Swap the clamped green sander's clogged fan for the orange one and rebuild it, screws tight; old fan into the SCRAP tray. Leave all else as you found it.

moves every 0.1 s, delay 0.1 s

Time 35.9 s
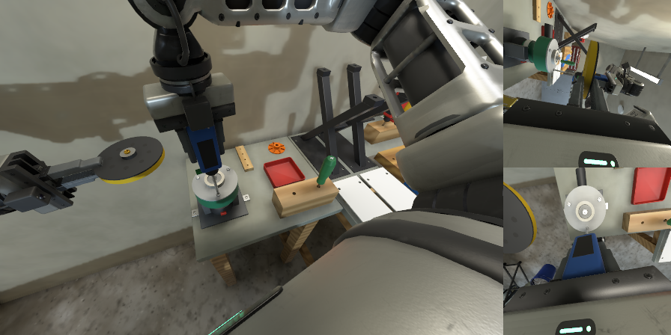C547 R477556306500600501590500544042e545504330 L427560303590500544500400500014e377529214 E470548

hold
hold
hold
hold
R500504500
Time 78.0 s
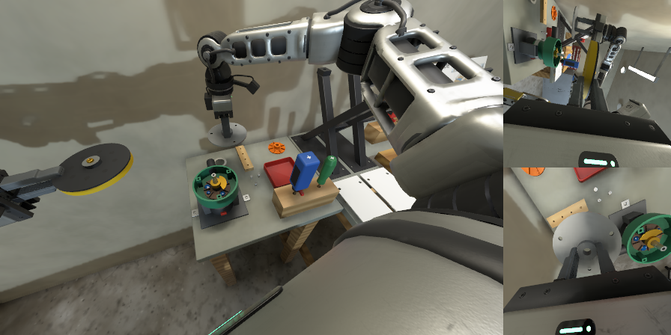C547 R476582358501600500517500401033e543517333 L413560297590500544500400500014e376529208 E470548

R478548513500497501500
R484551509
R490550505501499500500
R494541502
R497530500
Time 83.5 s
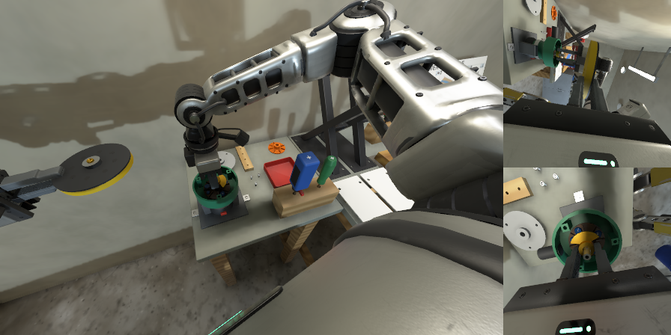C547 R472591318500600500532500405027e540516332 L413560297590500544500400500014e376529208 E470548

R504471503e508485497
R507479509e510487497
R516494520500501500500
R524507531500502500500
R529516539500502500500
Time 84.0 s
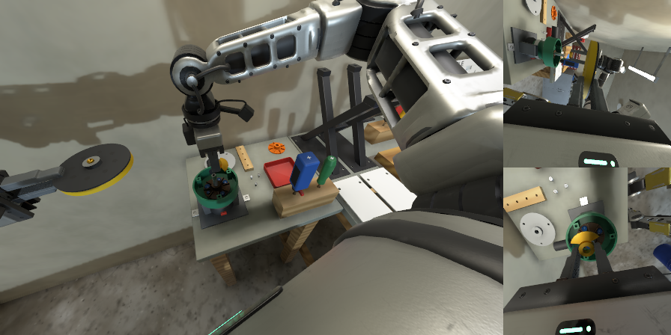C547 R476579323500600500532500405027e547510331 L413560297590500544500400500014e376529209 E470548

R528520543500502500500
R518521542500502500500
R505520541501502500500
R488520538501502500500
R474521536500502500500
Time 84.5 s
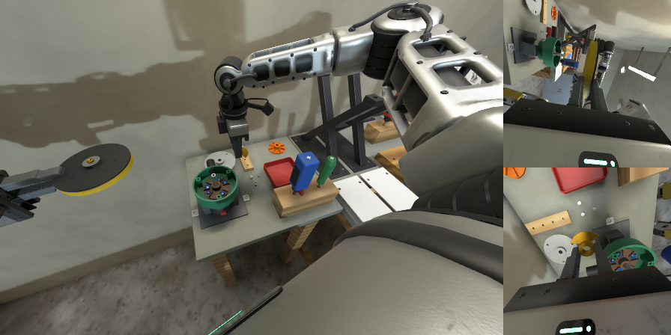C547 R487589345500600500528500404027e556518332 L413560297590500544500400500014e376529208 E470548

R463522534500502500500
R458523531501502500500
R464529523
R474535515501501500500
R485533509
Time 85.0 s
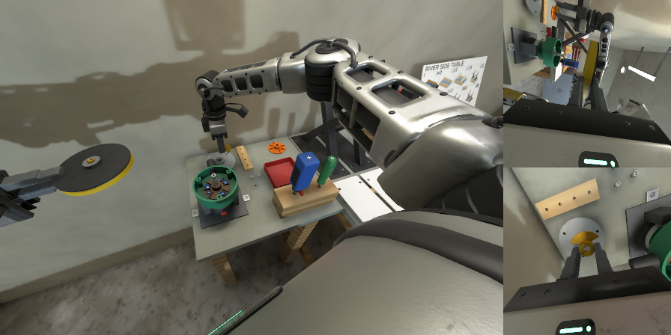C547 R469603363500600499525499403027e532529332 L413560297590500544500400500014e376529208 E470548

R493526503
R497518500
R498512499
R499508500
R500506500
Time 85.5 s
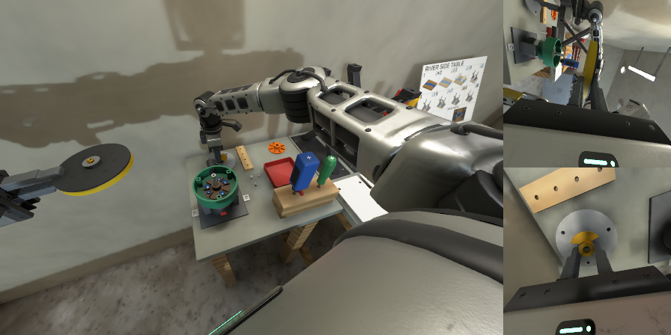C547 R465616365500600500524500403027e523538330 L413560297590500544500400500014e376529209 E470548

R500503500
hold
hold
R500500499500500500513
hold
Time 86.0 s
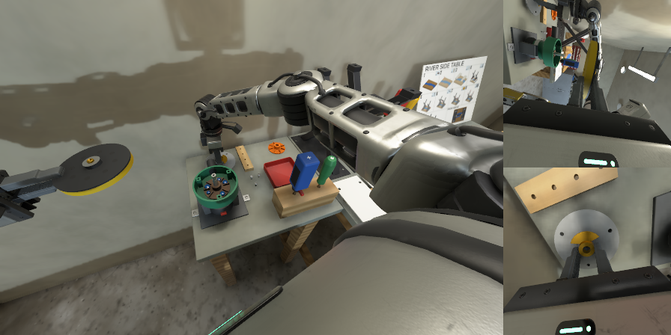C547 R465618365500600500524500403027e523539330 L413560297590500544500400500014e376529209 E470548

hold
hold
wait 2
R500493500
R500484500
R500471498e506480504
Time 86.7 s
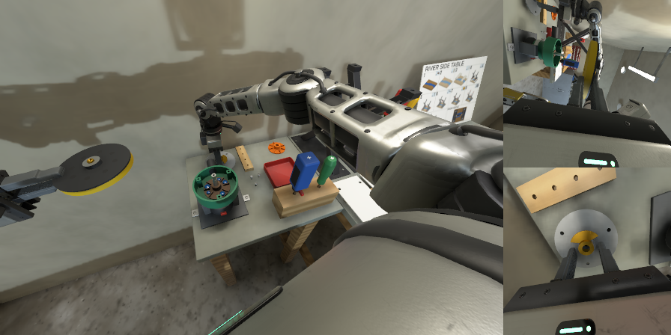C547 R465616365500600500524500403040e524538330 L413560297590500544500400500014e376529208 E470548

R501461495e511472504
R502455489
R503455483
R504460475
R505465469
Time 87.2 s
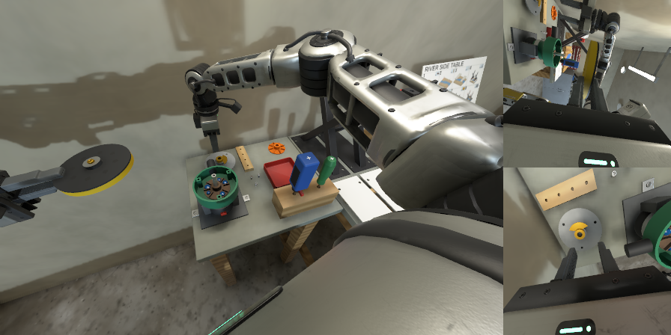C547 R466594359500600500524500403040e530525332 L413561297590500544500400500014e376529209 E470548

R506470462
R507475455
R508480449
R509485446
R508494451e508488497
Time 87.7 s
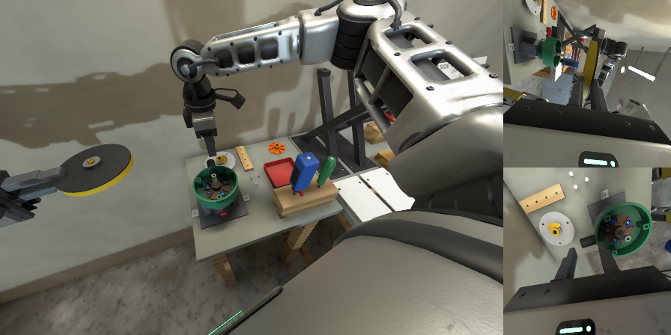C547 R470579335500600501524501403040e541513332 L413560297590500544500400500014e376529209 E470548

R506505459e502493498
R504520471499500500500
R502533483
R501536493
R500532498
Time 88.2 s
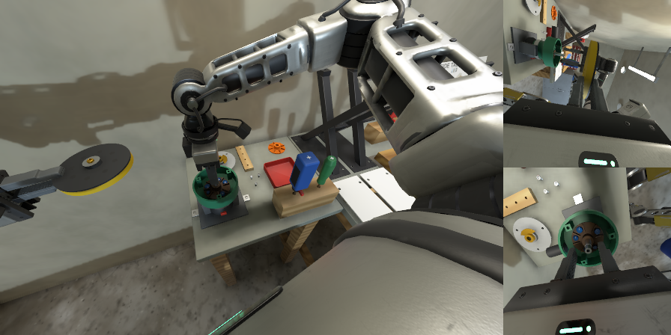C547 R473588318500600500524500403040e542512332 L413560297590500544500400500014e376529209 E470548

R499522500
R500513500
R500506500
hold
hold
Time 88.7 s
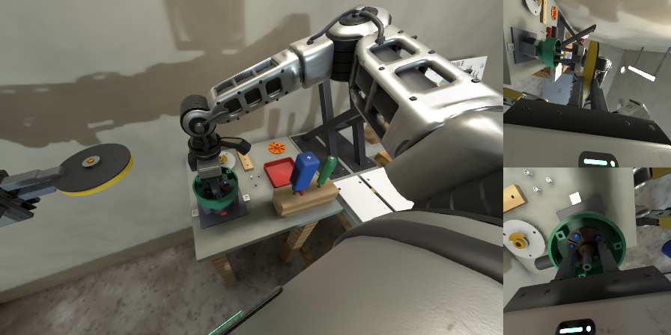C547 R473597318500600500524500403040e540518333 L413560297590500544500400500014e376529209 E470548

hold
R500499501
R500499501500500500460
R500500501
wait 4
R500493500
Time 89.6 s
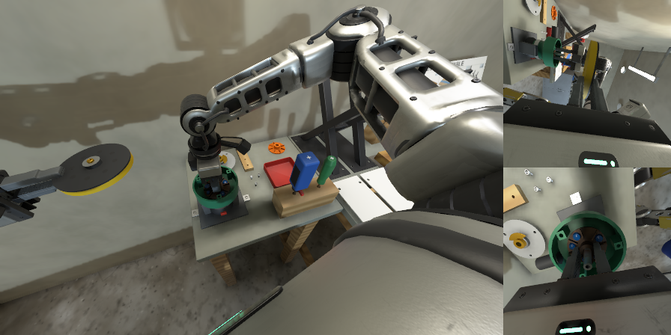C547 R473597318500600500524500403025e540518333 L413560297590500544500400500014e376529209 E470548

R500483500
R500473500
R500466501501500500500e504480496
R501464501
R504467503
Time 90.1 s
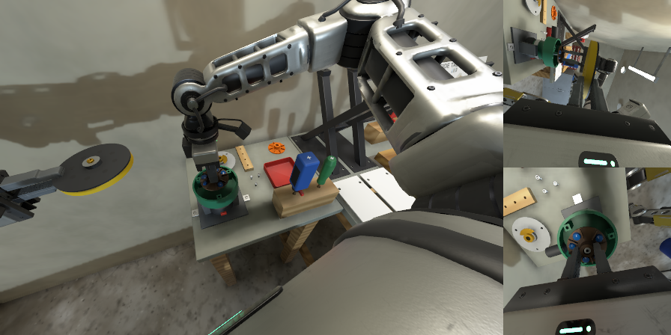C547 R473584319500600500524500403025e542513332 L413560297590500544500400500014e376529209 E470548

R512477507
R522487512
R537499521
R549507528
R554510531
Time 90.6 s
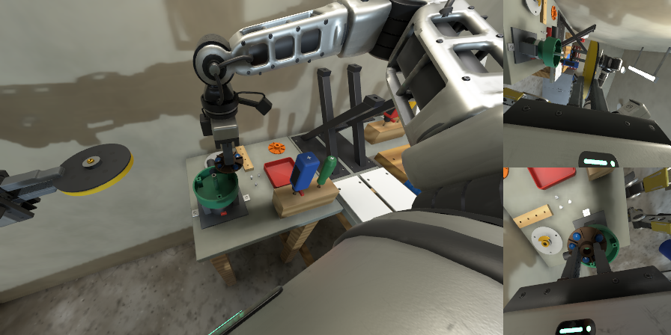C547 R486576326500600500524501403025e554509331 L413560297590500544500400500014e376529209 E470548

R553511531e550512487
R552513529e546511484
R549514528
R544520525
R537527521
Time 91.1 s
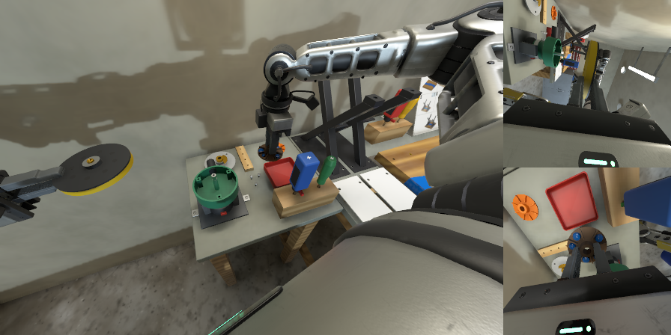C547 R514584343499600500524500403025e581517324 L413560297590500544500400500014e376529209 E470548

R529534517
R523540514
R516543510
R509542506e495508504
R504532502
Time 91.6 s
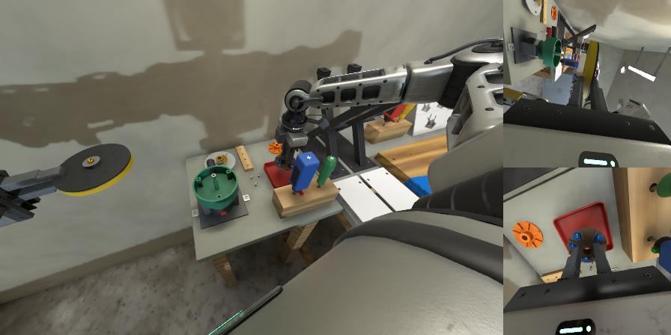C547 R527605351500600500524500403025e589525320 L413560297590500544500400500014e376529208 E470548

R501520500
R500510500
R500503500
hold
hold
R500504500
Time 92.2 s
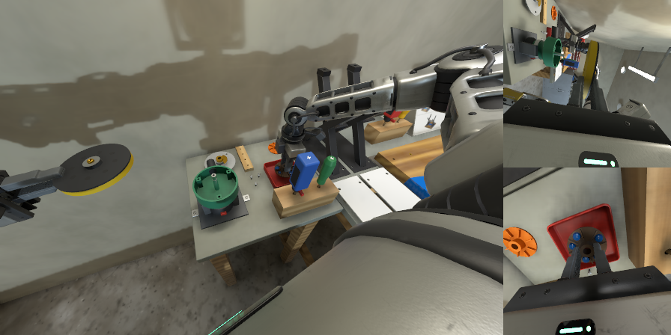C547 R528613351500600500524500403025e587527322 L413560297590500544500400500014e376529209 E470548

R500510500
R500515500
R500516500
R500513500
R500508500
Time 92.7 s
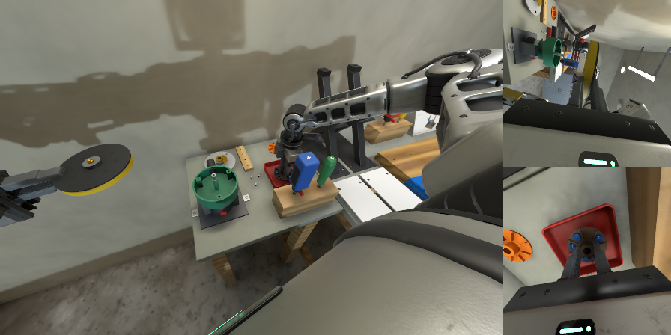C547 R528619351500600500524500403025e585529323 L413560297590500544500400500014e376529209 E470548

R500504500
hold
hold
R500500500500500500515
hold
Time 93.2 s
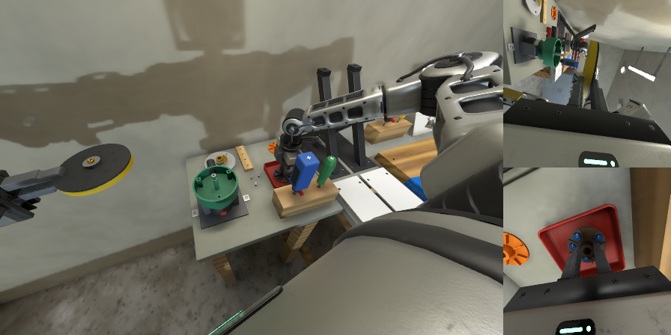C547 R528621351500600500524500403025e584530323 L413560297590500544500400500014e376529209 E470548

hold
hold
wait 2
R500493500
R500485500
R500477502500497500500
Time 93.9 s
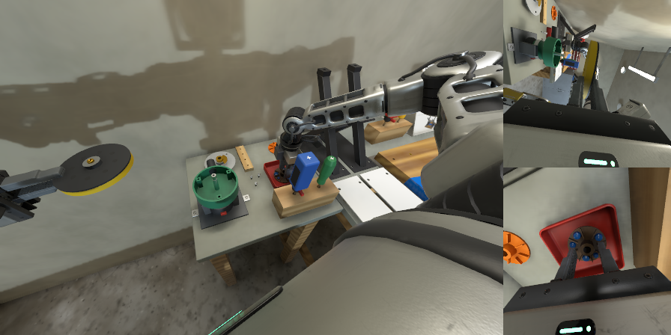C547 R528619351500600500524500403040e585530323 L413560297590500544500400500014e376529209 E470548

R500474506500492500500
R499482515500483500500
R499493524500474500500
R498500529500467500500e485497509
R498502531500464500500
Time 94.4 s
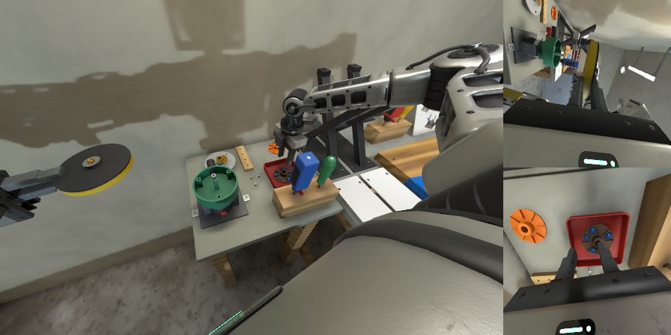C547 R528610359500600500553500415040e585527323 L413560297590500544500400500014e376529209 E470548

R498502532500463500500
R498502531500462500500
R498502531500462500500
R498502531500463500500
R498502532501463500500
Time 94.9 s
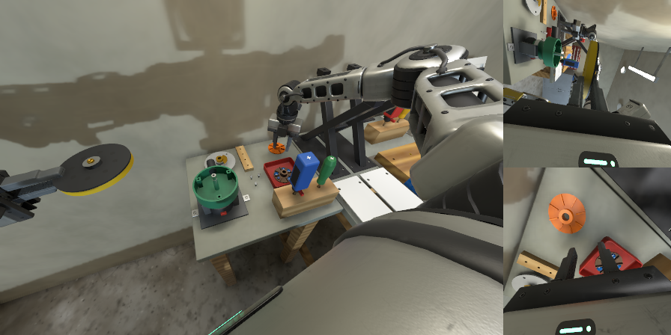C547 R526611377500600499595500470040e574529328 L413560297590500544500400500014e376529209 E470548

R498503531501464500500
R499509524501471500500
R499514517501479500500
R499515510500488500500
R500514504
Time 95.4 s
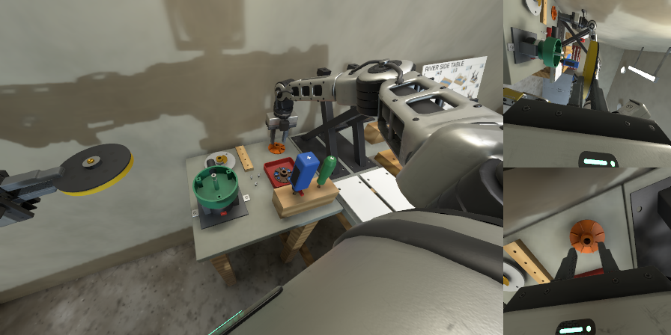C547 R525616390499600500597501522040e561535332 L413560297590500544500400500014e376529209 E470548

R501508501
R500502500501500500500
hold
hold
R501503501
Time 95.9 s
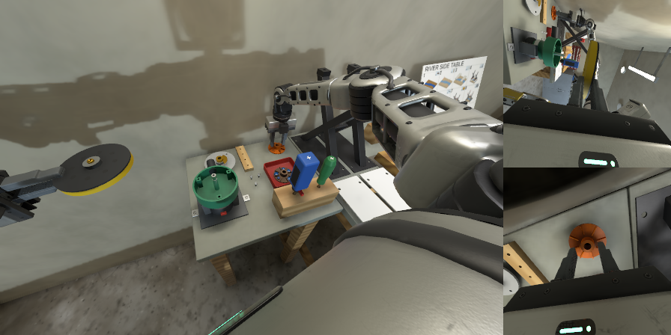C547 R525619390500600500597500524040e559538332 L413560297590500544500400500014e376529209 E470548

R501506502
R500507502
R499507501
R499504500
hold
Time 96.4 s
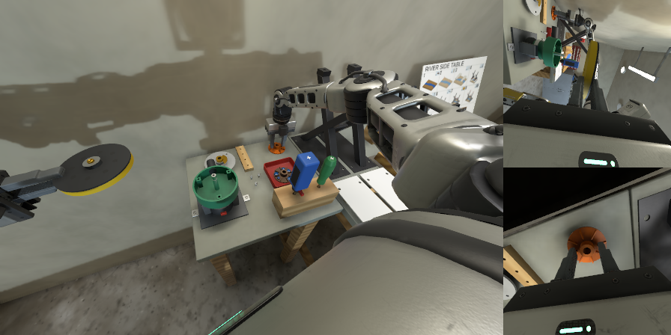C547 R525622391500600500597500524040e558539332 L413560297590500544500400500014e376529209 E470548

R500500500500500500460
R501500500
hold
hold
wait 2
R500492499
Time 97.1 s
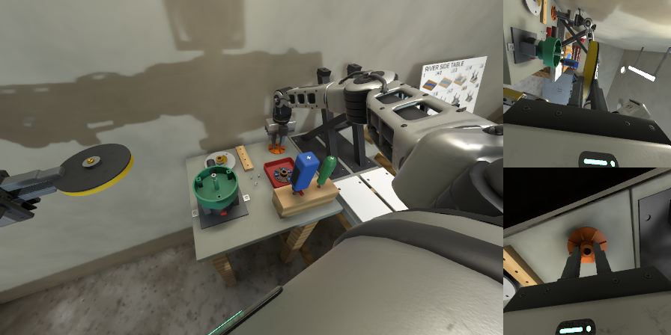C547 R525622391500600500597500524025e558540332 L413560297590500544500400500014e376529209 E470548

R499483498500501500500
R495470494500505500500e511480500
R490462487500509500500e514472499
R481463474500516500500e516473497 Le500499501
R473469462499523500500
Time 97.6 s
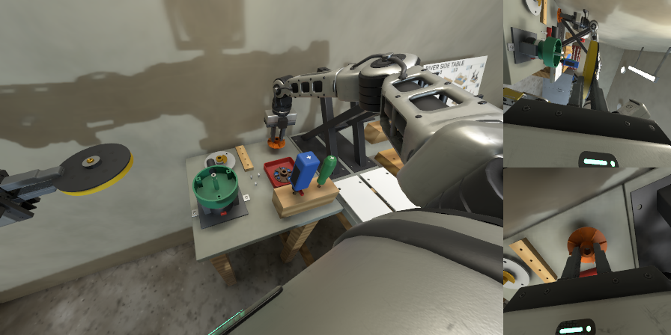C547 R523610388500600500599500517025e563531332 L413560297590500544500400500014e376529209 E470548

R467473455499528500500
R465475453499530500500
R464476451499531500500
R463477451500531500500e491482500
R463477451500531500500e485481501
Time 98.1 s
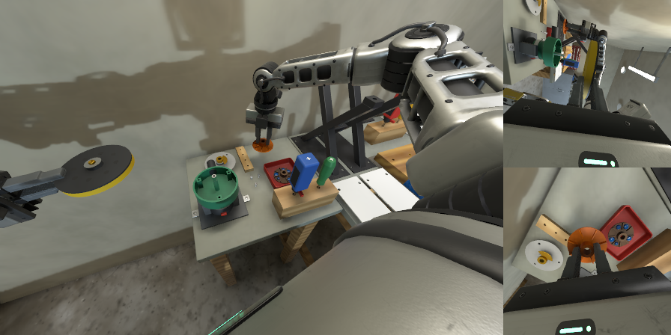C547 R506596363500600500594500466025e567522330 L413561297590500544500400500014e376529209 E470548

R464476451499532500500e483482501
R464476451499532500500e478481501
R464477452499531500500
R464477452500531500500
R465479454500530501500
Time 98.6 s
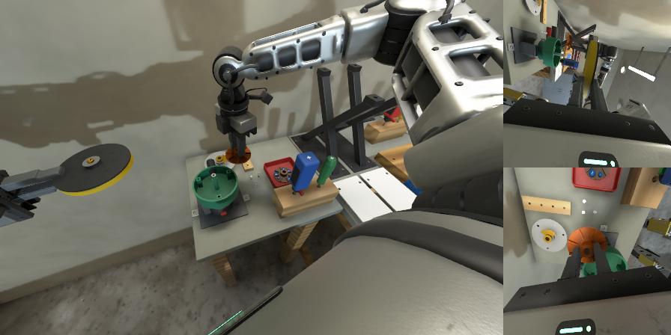C547 R486582336500600500559500419025e556510331 L413560297590500544500400500014e376529208 E470548

R473489464499524501500
R482500476499516500500
R490509487500509500500
R496513495
R500509499
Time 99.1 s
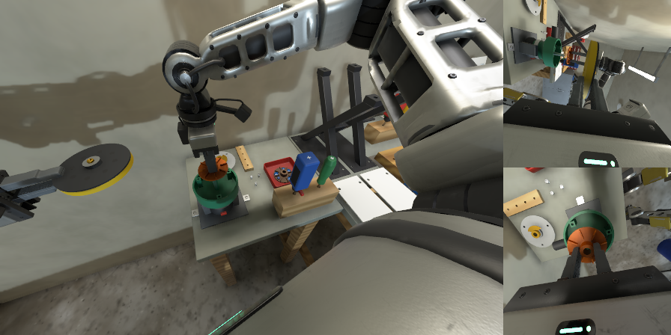C547 R473578319500600500525500403025e542505330 L413560297590500544500400500014e376529208 E470548

hold
hold
R500500500
R500500500500501500500
R500503500
R499506500e498500500
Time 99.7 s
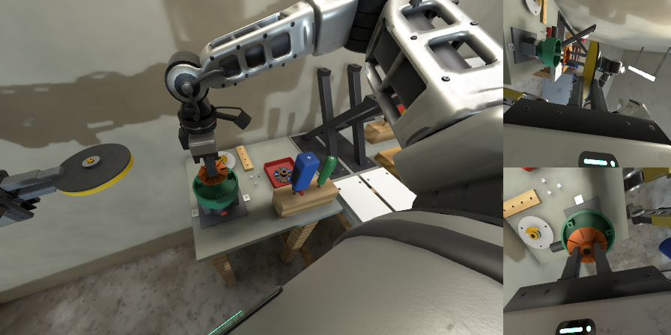C547 R473580318500600500524500403025e542506330 L413560297590500544500400500014e376529208 E470548

R499509500e497500500
R500510500
R500510500
R500508500
R500505500
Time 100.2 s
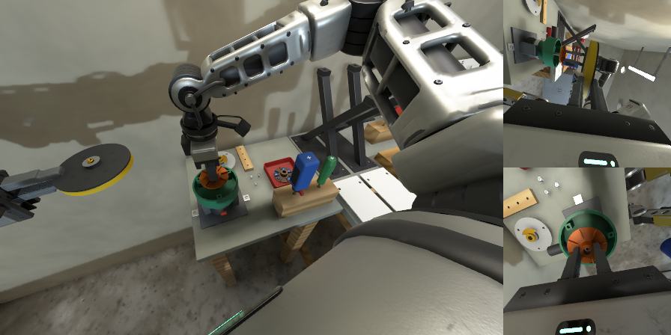C547 R473585318500600500524500403025e540508330 L413560297590500544500400500014e376529208 E470548

hold
R500503500499500500500
hold
hold
R500501499
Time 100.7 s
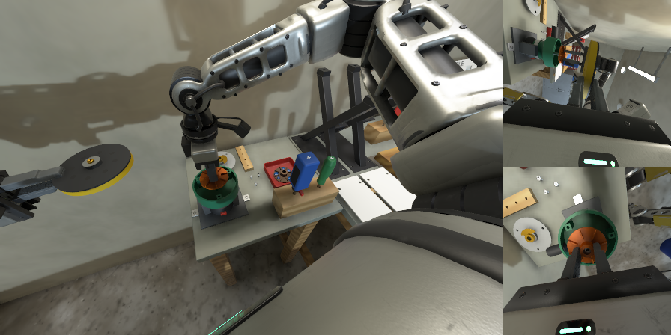C547 R473585319500600500524500403025e540508331 L413560297590500544500400500014e376529208 E470548

R500499499
R501500499
R501503499
hold
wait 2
R500507500
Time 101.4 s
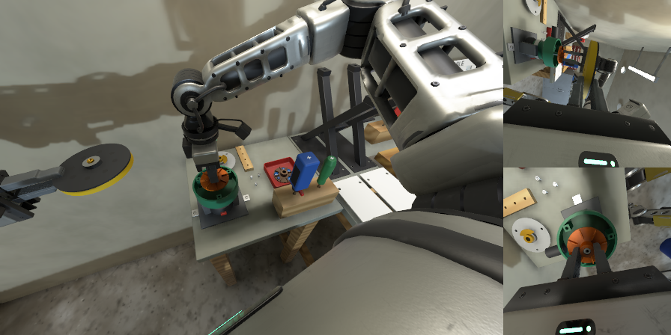C547 R473586318500600500524500403025e541508331 L413560297590500544500400500014e376529208 E470548

R500514500
R500520500
R500522500
R500517500
R500510500
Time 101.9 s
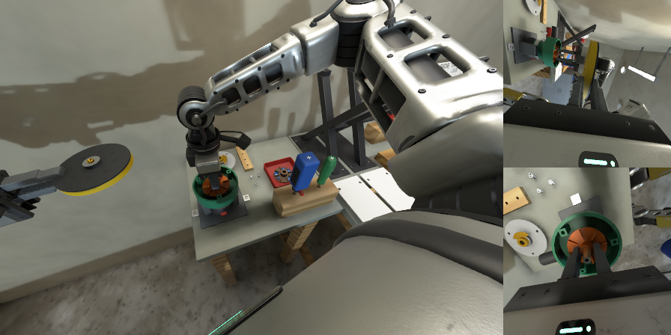C547 R473594318500600500524500403025e539512332 L413560297590500544500400500014e376529208 E470548

R500505500
hold
hold
R500500500500500500516
hold
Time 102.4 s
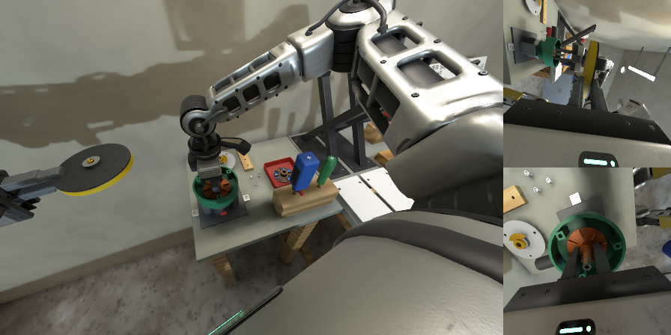C547 R473597318500600500524500403025e538514332 L413560297590500544500400500014e376529208 E470548

hold
hold
R500500500
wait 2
R500493500
R500484500
R500470501
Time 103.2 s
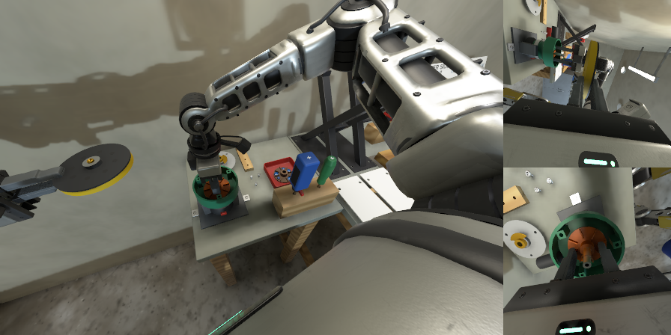C547 R473595318500600500523500403041e538513332 L413560297590500544500400500014e376529208 E470548

R502461503e510480495
R504466510e512483496
R506479518
R509497531
R512512541
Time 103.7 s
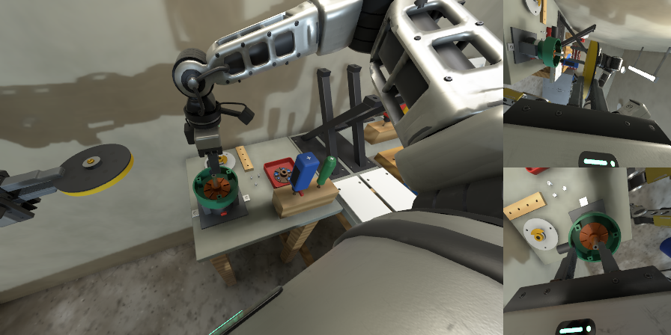C547 R475580324500600500524500403041e544506330 L413560297590500544500400500014e376529209 E470548

R508522547
R501526548
R492528547
R484528546
R477529542
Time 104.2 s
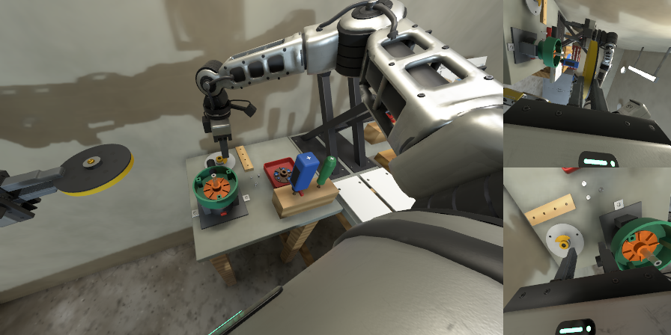C547 R475593350500600499523499403041e544516333 L413560297590500544500400500014e376529208 E470548

R474532536
R479536525
R486537515
R493530508
R497520502
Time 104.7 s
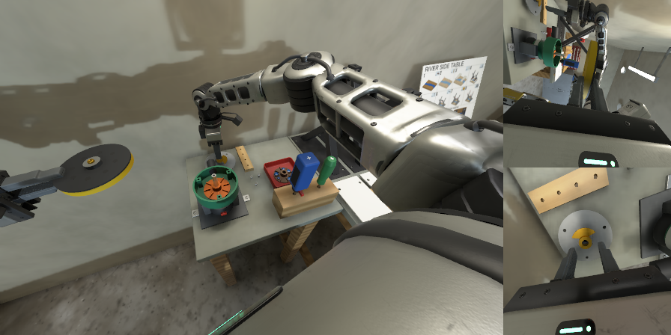C547 R466611365501600499524499403041e525532331 L413560297590500544500400500014e376529208 E470548

R498509500
hold
hold
hold
R500504500
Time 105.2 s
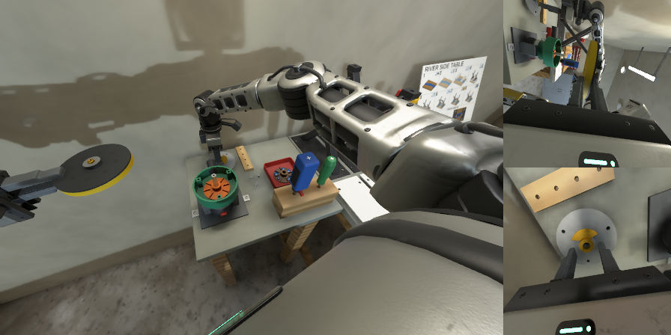C547 R465615365500600500524500403041e523535330 L413560297590500544500400500014e376529208 E470548

R501507500
R500508500
R500507500
R500504500
hold
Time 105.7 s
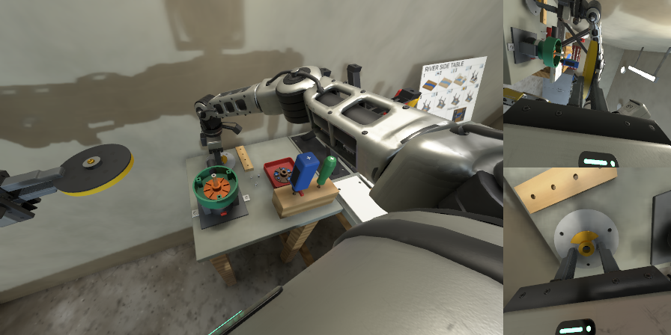C547 R465618365500600500524500403041e522537330 L413561297590500544500400500014e376529209 E470548

hold
R500500500500500501460
hold
hold
hold
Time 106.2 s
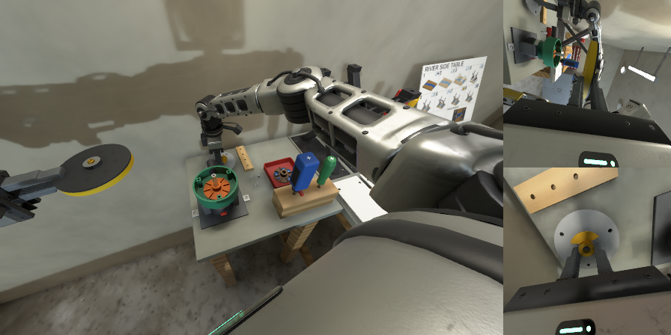C547 R465618365499600500524500403027e523538330 L413561297590500544500400500014e376529208 E470548

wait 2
R500493500
R500484499
R500471497e505478504
R501461494500499500500
R502455488
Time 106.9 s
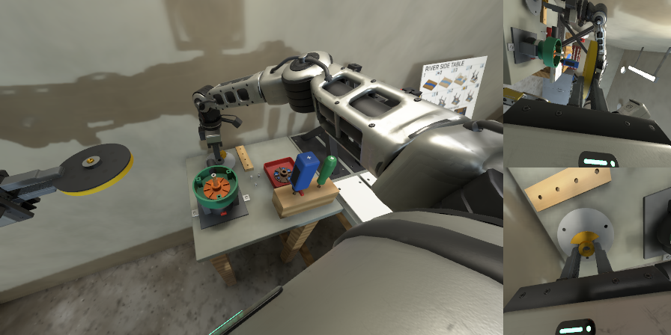C547 R465609364499600500524501403027e525532331 L413560297590500544500400500014e376529208 E470548

R503454481499499499500
R504457475499499499500
R505461469500498500500
R506466462500498500500
R506470456499498500500
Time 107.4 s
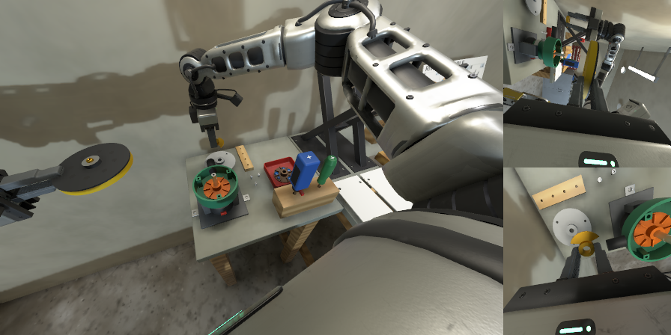C547 R467585351499600501527501404027e534515332 L413560297590500544500400500014e376529208 E470548

R507474451499497500500
R507478448
R507486451500498499500e507482495
R506496459500498499500
R503510471499498500500
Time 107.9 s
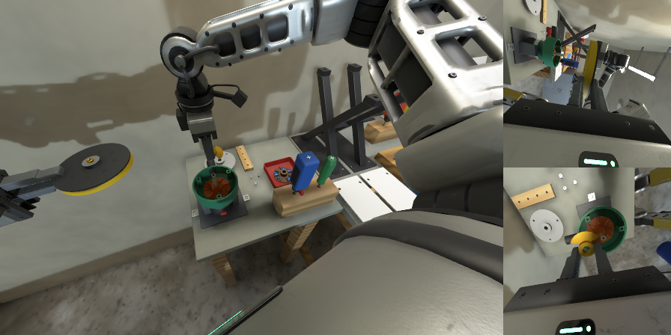C547 R472574325500600501531501405027e542505329 L413560297590500544500400500014e376529208 E470548

R502520482
R501521492
R500516497
R500509499
hold
